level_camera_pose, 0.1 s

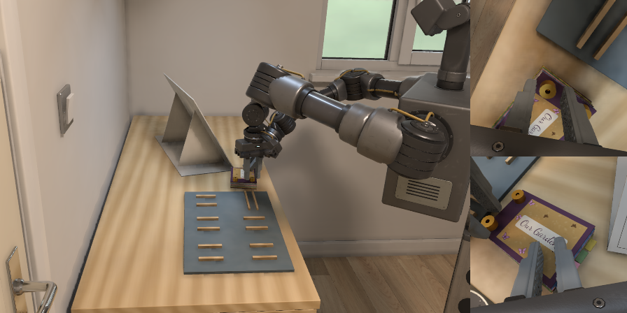R 72 626 1487, -56 60 -57, -71 0 70, 14. L 80 618 1396, 0 100 0, -91 0 -41, 28. Base. Camera 1483, 1 37 93, 100 -4 0
R518656622444560443429500570014 L520655599500600500409500459028 B500500500

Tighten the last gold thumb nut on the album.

R518659622445561444429500570014 L520656599500600500408500460028
